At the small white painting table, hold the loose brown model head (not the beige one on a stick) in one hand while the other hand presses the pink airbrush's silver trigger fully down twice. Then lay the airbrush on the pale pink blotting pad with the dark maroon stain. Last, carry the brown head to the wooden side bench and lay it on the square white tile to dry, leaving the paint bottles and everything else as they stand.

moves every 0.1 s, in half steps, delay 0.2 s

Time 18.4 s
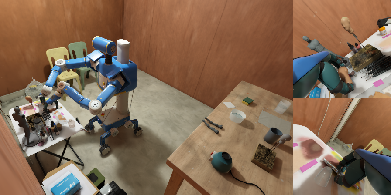C536 R280766559490599495429497571019t515526624i524559626m506559624e310695623 L332736504492599489561514578060t516491624i521417626m504415626e425711494

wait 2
Rt503522493i498487495m500492497
Rt504528490i498485494m500490496
Rt505532487i497483492m500488494
Rt504530488i496484493
Rt504531487i496483493m499488494
Rt505534485i496482492m498486493
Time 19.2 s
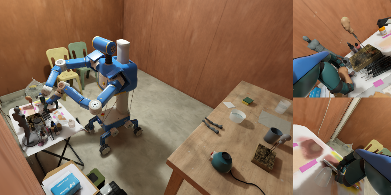C536 R280766559490599495429496571014t515529624i524557625m506558624e310695623 L332736504492599489561514578060t516491624i521417626m504415626e425711494

hold
R502498501t503518495i499490497m500493497
R502496501t501500500i502499500m502500500
Rt500498500i502501500m502503500
R500496500t499497499i501503499m501504500 Lt499483498m502506499
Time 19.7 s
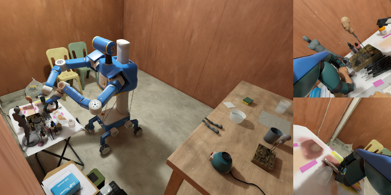C536 R280766559490599495429496571014t514529624i521558625m504557624e310695623 L332736504492599489561514578060t516491624i521417626m504415626e425711494

R499494502t500495499i500511499m501510500
R501490503i500512499m500512501
R501482503t501498500i500512499m500511501
R502470501t501502501i500507500m500508501
R502462501i500500501m500501501
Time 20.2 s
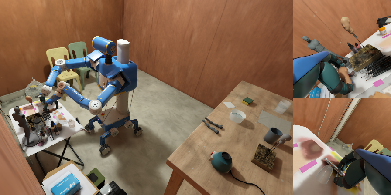C536 R280765559490599495429497571032t514521624i524568625m507568624e310695623 L332736504492599489561514578060t515491624i521417626m505415626e425711494

R500460500i500497501m500497501 Lt501483499i498511498
R500468500t500501500i500496500m500496500
R502480501
hold
hold
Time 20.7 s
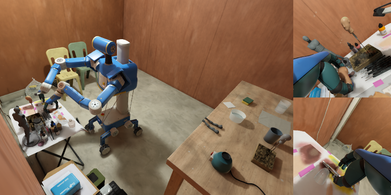C536 R280758559490599495429497571034t515523624i524572626m507572626e309691624 L332736504492599489561514578060t515491624i521418625m505415626e425711494

hold
Lt502483499i499510499m500506499
hold
hold
hold
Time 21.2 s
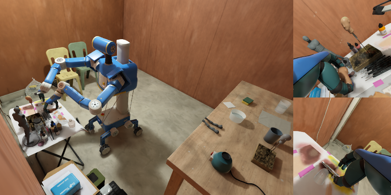C536 R280757559490599495429497571033t515523624i524571625m507570625e309691624 L332736504492599489561514578060t515491624i521418625m505415625e425711494

hold
R502496501502488501500t500503500m500498500
R501496503502472501500t501514497i499494499m499493498e494484517
R502494505504450502500t500505499i500498500m500497499
R502492505504432500500t501517495i499491498m499492497
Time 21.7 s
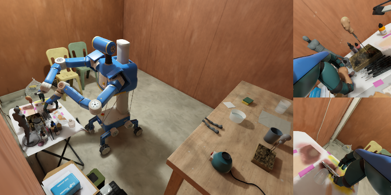C536 R280757559490599495428496569032t515524624i524571625m507570625e309691625 L332736504492599489561514578060t516491624i521418625m504415625e425711494

R504492506507416499500t500500501i501500500m500500501
R501494507507408499500t501509498i500496499m500495499
R503494508506402501500t499489503i501504502m500505502e492470587
R503492508506402501500i500503501
R504492506506402501500
